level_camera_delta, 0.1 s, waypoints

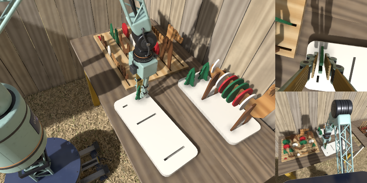R 29 798 679, -1 100 0, 55 0 -84, 22. Base. Camera 875, 1 76 65, 100 -1 0

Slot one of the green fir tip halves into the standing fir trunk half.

R500452500 B500500500
